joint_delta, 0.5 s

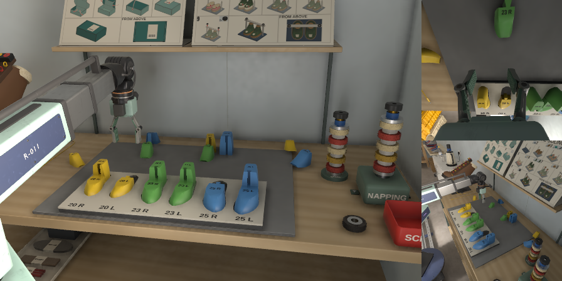R joints -34 98 105 104 0 -98 -5, 599 368 103, -1 0 -100, 63 -77 -1, 64. Torso joints 531. Base. Camera 38 -641 532, 63 68 -37, 73 -68 -2

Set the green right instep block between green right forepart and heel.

R514467545545498538472500
